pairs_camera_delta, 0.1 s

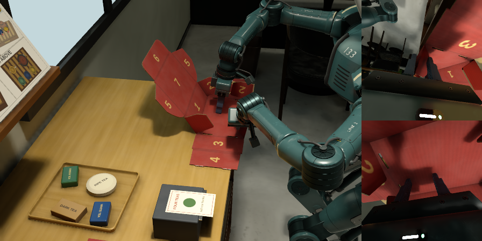R 139 -54 1527, -10 80 59, -21 56 -80, 54. L 202 18 1379, 6 27 96, -100 -3 7, 27. Base. Camera 1644, -3 -82 -57

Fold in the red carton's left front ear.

R: position x=+0 y=+8 z=+6 rotation rx=+0.2 ry=+0.3 rz=-0.1 grip=+1 | L: position x=+1 y=-3 z=+6 rotation rx=+0.3 ry=+0.2 rz=-0.3 grip=-17 | base forward=+0 left=+0 turn_left=+0.0
